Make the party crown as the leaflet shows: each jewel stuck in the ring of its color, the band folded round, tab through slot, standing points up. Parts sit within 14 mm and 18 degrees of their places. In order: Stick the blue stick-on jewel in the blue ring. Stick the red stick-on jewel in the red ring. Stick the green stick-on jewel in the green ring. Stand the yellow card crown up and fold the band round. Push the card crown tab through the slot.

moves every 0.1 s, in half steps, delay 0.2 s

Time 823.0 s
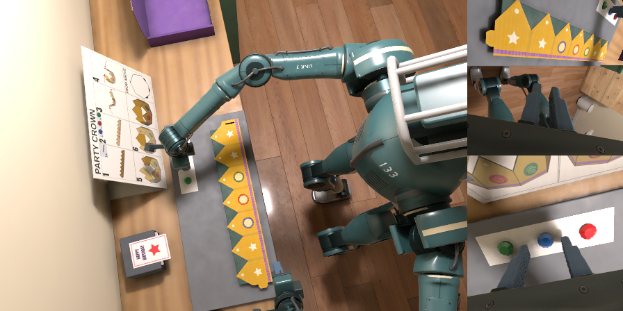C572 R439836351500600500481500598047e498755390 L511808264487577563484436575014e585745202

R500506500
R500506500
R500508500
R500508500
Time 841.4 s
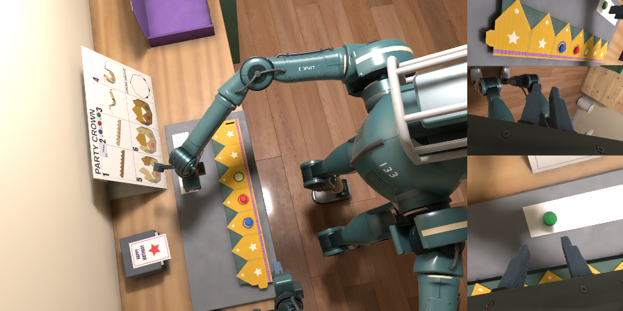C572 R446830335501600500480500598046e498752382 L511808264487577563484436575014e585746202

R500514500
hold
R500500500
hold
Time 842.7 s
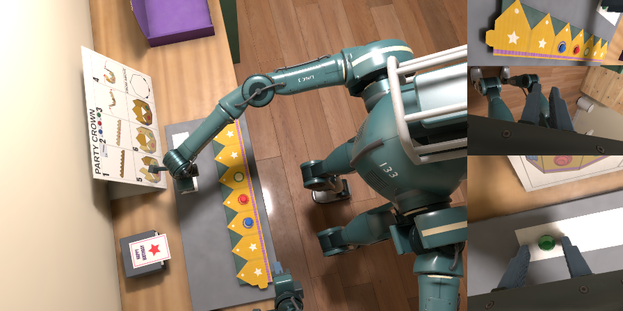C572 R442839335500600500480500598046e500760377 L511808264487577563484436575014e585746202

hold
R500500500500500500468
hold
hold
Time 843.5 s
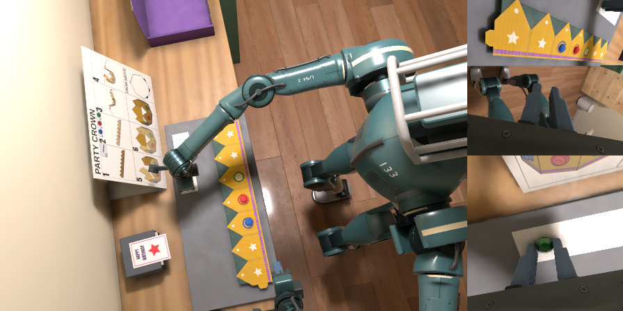C572 R442839335500600500480500598024e500760377 L511808265487577563484436575014e585746202

hold
R508476501
R518454502
R543452504
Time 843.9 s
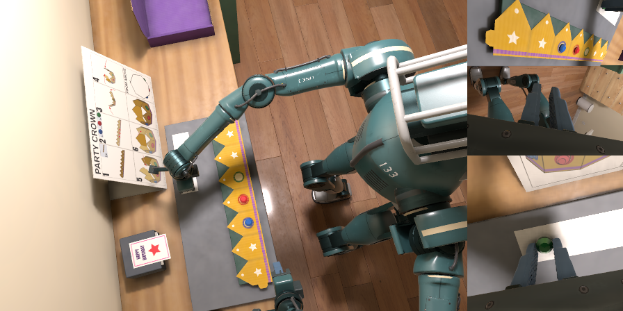C572 R443838335500600500480500598023e499759378 L511808264487577563484436575014e585746202

R569468505e496434559
R588484507
R598494507
R602500507
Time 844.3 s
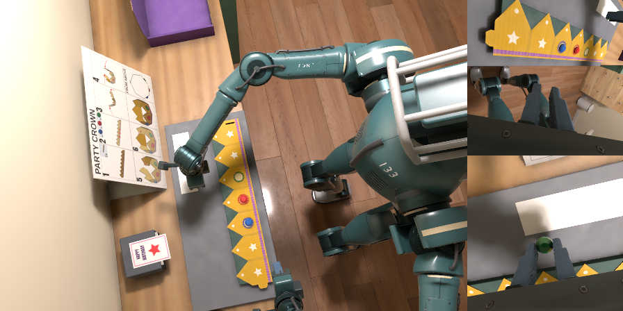C572 R455830336500600500480500598023e498745390 L511808264487577563484436575014e585746202

R600500507
R590504506
R577508506
R557512505e502500518
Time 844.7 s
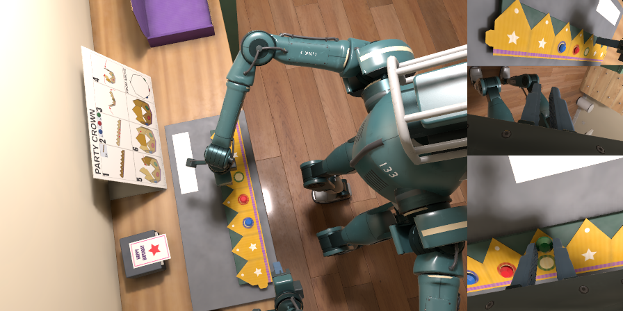C572 R476831338500600500480500598023e499738398 L511808264487577563484436575014e585746202

R534510502498500500500e500512516
R516506500
hold
hold
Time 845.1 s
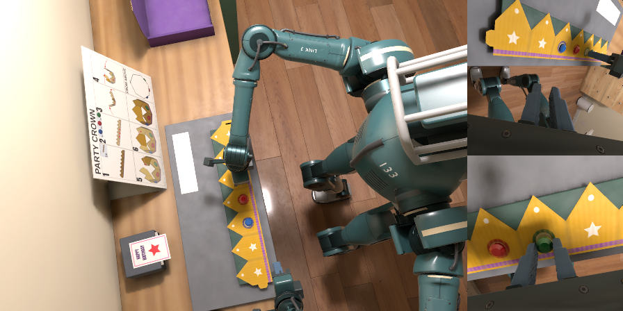C572 R484833338500600500480500598023e500739401 L511808264487577563484436575014e585746202

hold
R498510500
R498518500
R498520500
R498516500
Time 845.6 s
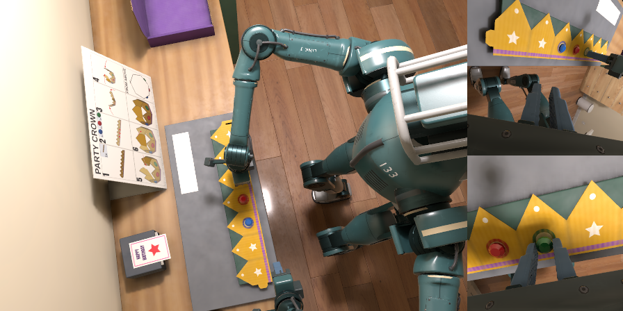C572 R484834338500600500480500598023e499740400 L511808264487577563484436575014e585746202

R500514500
R500510500
hold
R500510500500500498500
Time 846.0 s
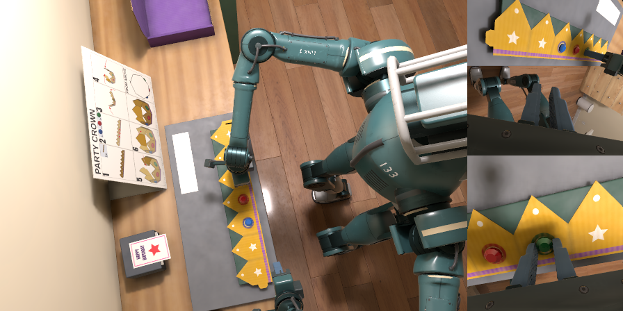C572 R484836338499600500480500598023e499742400 L511808264487577563484436575014e585746202

hold
hold
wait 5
R502500500
R502492500
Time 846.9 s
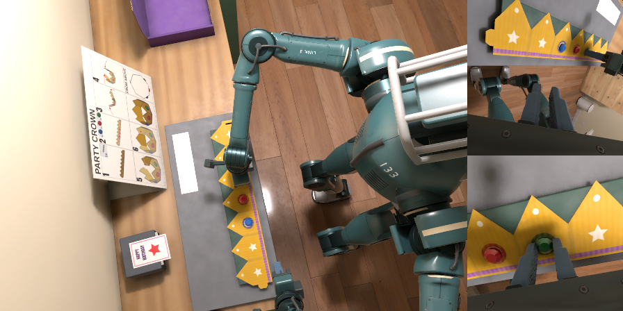C572 R484836338500600500481500598023e499742400 L511808264487577563484436575014e585746202

R500490500
hold
hold
hold
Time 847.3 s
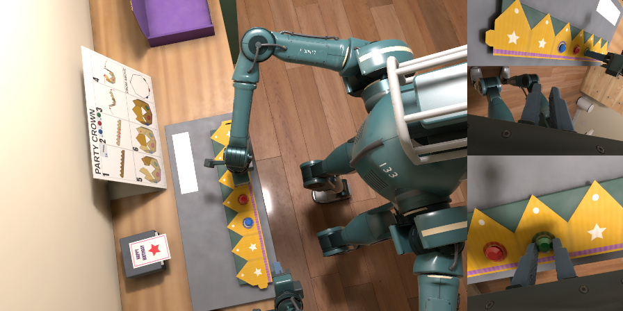C572 R484835338500600500480500598023e499741400 L511808264487577563484436575014e585746202

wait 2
R500506500
R500510500
R500512500
R500510500
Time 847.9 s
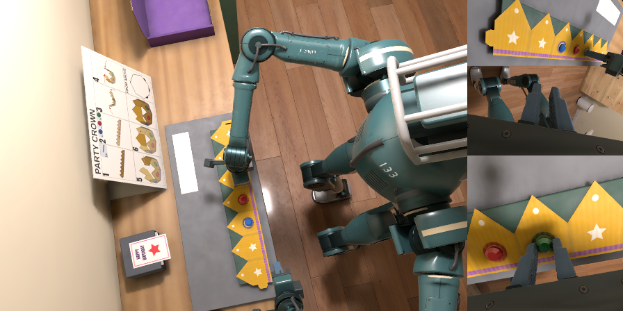C572 R484836338500600500480500598023e499742400 L511808264487577563484436575014e585746202

hold
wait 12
R500500500
R500492500
R502490500
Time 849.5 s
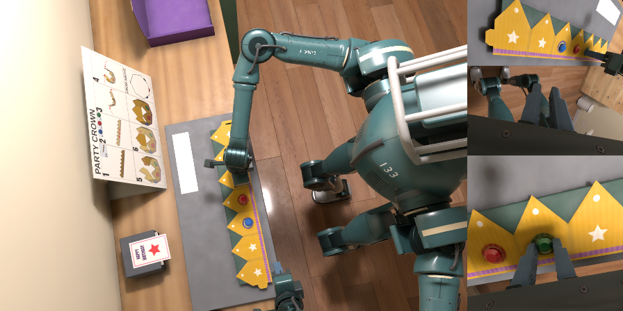C572 R484836338500600500480500598023e499742400 L511808264487577563484436575014e585746202

hold
R500498500
hold
hold
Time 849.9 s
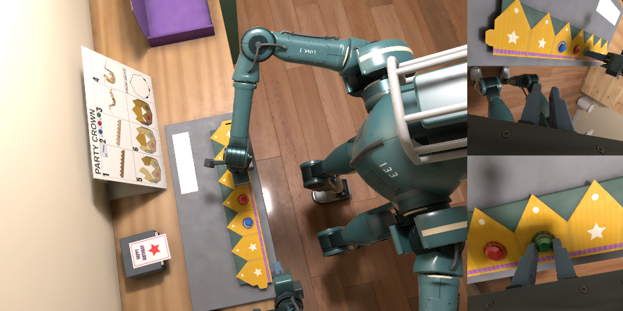C572 R484835338500600500480500598023e499741400 L511808264487577563484436575014e585746202

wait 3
R500506500
R500510500
R500512500
R500512500
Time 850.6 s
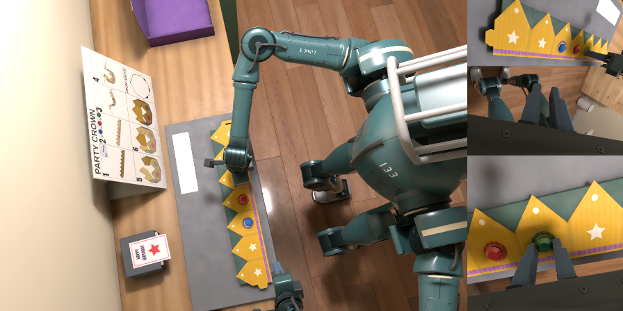C572 R484836338500600500480500598023e499742400 L511808264487577563484436575014e585746202

hold
R500510500
hold
hold
